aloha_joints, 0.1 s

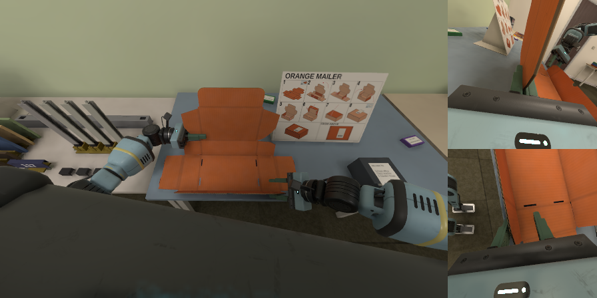R joints 84 59 -98 123 56 -30 -35, 394 -131 805, 24 62 -75, 90 15 41, 44. L joints 50 30 -28 67 131 -70 -90, 548 168 863, 17 -99 1, -98 -17 14, 3. Torso joints 437. Base. Head 10 55. Camera 168 13 1338, 57 10 -82, 18 -98 0
[0.880, 0.530, -0.490, 1.166, 2.290, -1.228, -1.567, 0.02, 1.460, 1.028, -1.707, 2.147, 0.973, -0.532, -0.615, 0.40, 0.437, 0.000, 0.000, 0.000, 0.180, 0.959]

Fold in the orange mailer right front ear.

[0.882, 0.528, -0.489, 1.161, 2.289, -1.232, -1.575, 0.00, 1.582, 1.008, -1.751, 2.041, 1.303, -0.524, -0.837, 0.40, 0.437, 0.000, 0.000, 0.000, 0.180, 0.959]
